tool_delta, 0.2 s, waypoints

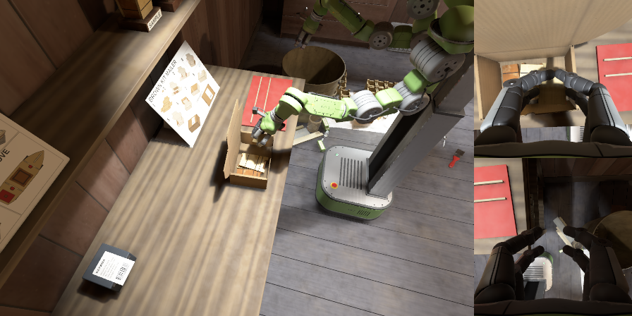R 308 845 1309, -33 94 9, 27 0 96, 32, tips 18 -24 146, 18 24 147, -18 24 146, -18 -24 147. L 57 863 700, -44 88 15, 31 -1 95, 0, tips 19 10 142, 18 -5 141, -18 -30 146, -18 30 146. Base. Camera 996, -2 83 56, 100 3 0

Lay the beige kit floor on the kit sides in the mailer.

R500500500t500500500i500500500m500500500r500499500 L497455526501500500500t500499500i500501500m500522494r500479494 B500500500
